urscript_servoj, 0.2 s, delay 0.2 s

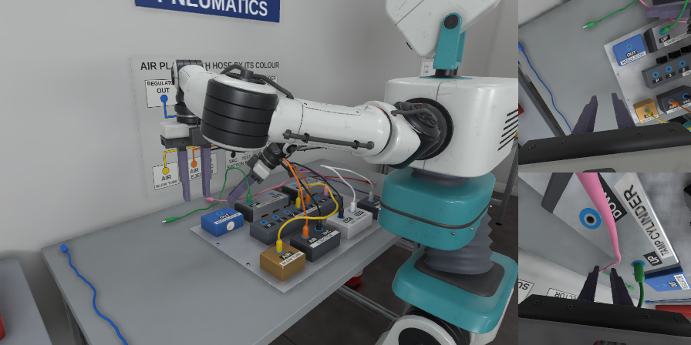R joints 69 -2 -83 70 -138 56 40, 588 176 34, 52 41 -75, -63 78 -1, 27. L joints 128 73 -120 101 -78 95 9, 419 422 171, 0 0 -100, -28 -96 0, 35. Torso joints 372. Base. Camera -167 799 462, 67 -66 -33, -70 -71 1
servoj([1.2104, -0.0374, -1.4474, 1.2300, -2.4050, 0.9788, 0.7026]) # right
rq_move(202) # right
servoj([2.2378, 1.2734, -2.0887, 1.7602, -1.3689, 1.6588, 0.1612]) # left
rq_move(186) # left
set_torso([0.372])
set_base([0.000, 0.000, 0.0000])

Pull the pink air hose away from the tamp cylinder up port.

servoj([1.1986, -0.0642, -1.4502, 1.1666, -2.4030, 0.9389, 0.6812]) # right
set_base([0.000, 0.000, 0.0005])
